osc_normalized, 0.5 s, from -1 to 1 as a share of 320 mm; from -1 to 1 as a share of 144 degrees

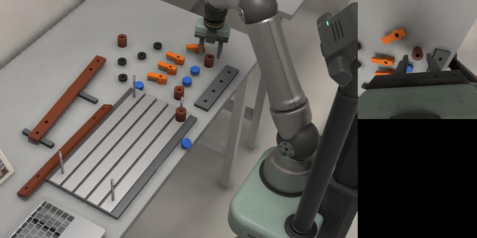R 464 -279 43, 1 0 -100, -95 -32 -1, 49. Base. Camera -190 1128 1349, 32 -60 -73, -85 -52 5

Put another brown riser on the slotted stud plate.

[0.001, -0.002, -0.074, 0.000, 0.000, 0.000, 0.11, 0.000, 0.000, 0.000]
